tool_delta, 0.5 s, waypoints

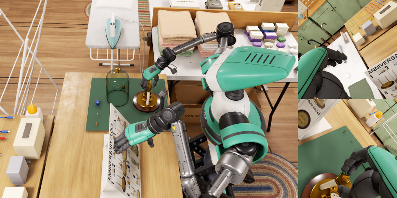R 88 1149 1151, 0 100 0, -91 0 -41, 27, tips 15 26 124, 24 68 125, 7 68 125, -10 41 64, -22 40 58. L 14 844 562, 0 100 0, 100 0 4, 96, tips 15 12 123, 21 -106 124, 4 -106 125, -13 -107 122, -28 -104 102. Base. Camera 1336, 5 73 68, 100 -7 0

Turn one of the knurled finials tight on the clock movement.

R500501499499499422489t500505500i500493500m500492500r500499502l501499502 L500500500 B500500500
